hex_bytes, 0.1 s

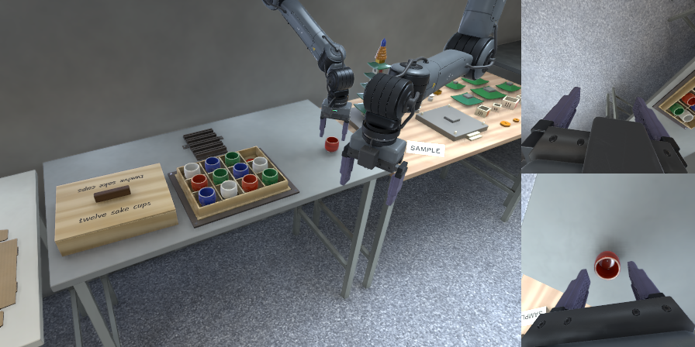R 254 698 1140, 0 100 1, -95 0 32, 66. L 223 502 607, 0 100 0, -78 0 62, 94. Base. Camera 770, 0 61 79, 100 0 0

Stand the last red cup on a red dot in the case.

7F88068548008008004B7800800800800800800000800800800
